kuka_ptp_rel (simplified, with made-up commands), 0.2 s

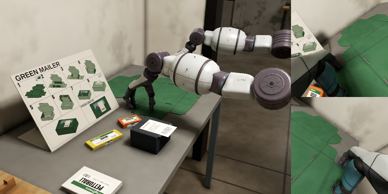R joints 92 15 -39 38 35 -64 10, 1036 -242 26, -12 -1 -99, 99 1 -12, 76, tips 22 10 153, 30 107 154, 6 106 155. L joints 91 15 -36 41 32 -66 12, 1031 237 26, -11 0 -99, -99 -1 11, 75, tips 21 -11 153, 30 -106 155, 6 -106 154. Torso joints 432. Base. Camera 482 1243 596, 42 -80 -42, -88 -47 0

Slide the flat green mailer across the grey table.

R: PTP_REL {A1 -2.30, A2 2.01, A3 0.35, A4 5.71, A5 0.19, A6 -2.28, A7 1.25}
R: GRIP(75.3)
L: PTP_REL {A1 -2.67, A2 1.94, A3 0.17, A4 6.27, A5 -0.39, A6 -2.19, A7 2.12}
L: GRIP(75.6)
L: SET_index({index_x 1.0, index_y -0.9, index_z 0.0})
